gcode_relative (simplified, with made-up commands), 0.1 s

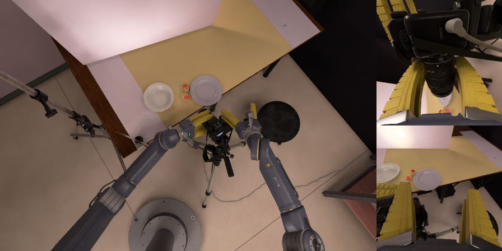R 804 -168 203, 74 46 -49, 50 -86 -6, 110. L 737 -64 126, 67 -71 -23, -47 -16 -87, 68. Camera 442 -38 1188, 22 6 -97, 29 -96 1

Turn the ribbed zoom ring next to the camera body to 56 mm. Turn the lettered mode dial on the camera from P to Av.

T1 G91 G1 X0.0 Y0.0 Z0.0 A0.0 B0.0 C0.0 S110.1
T2 G91 G1 X0.0 Y0.0 Z0.0 A-0.6 B-0.9 C0.5 S60.4
